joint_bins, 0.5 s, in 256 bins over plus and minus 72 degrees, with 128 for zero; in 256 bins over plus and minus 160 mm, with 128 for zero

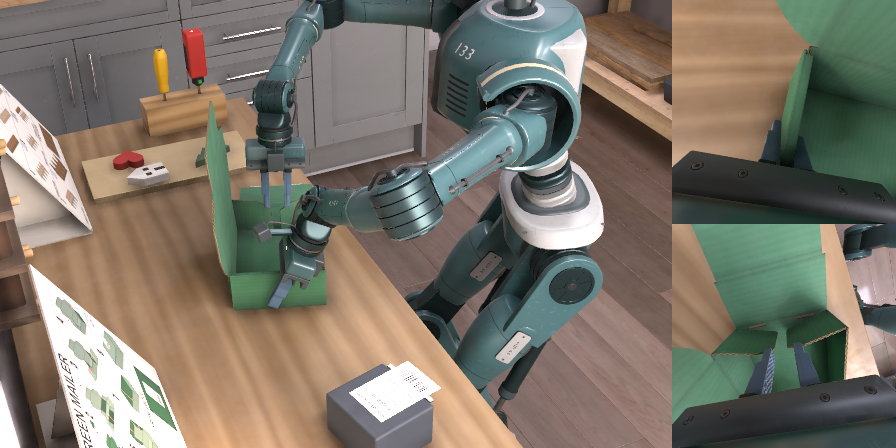R joints 91 18 -104 91 -88 68 -20, 457 -6 880, 2 14 -99, -100 -4 -3, 28. L joints 93 51 -124 117 45 -55 88, 461 224 822, 45 1 -89, 4 -100 1, 9. Torso joints 381. Base. Camera 377 1571 1877, -2 -83 -56, -100 4 -2

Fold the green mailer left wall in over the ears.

132 141 131 135 134 137 89 0 128 128 128 128 128 128 128 17 128 128 128 128
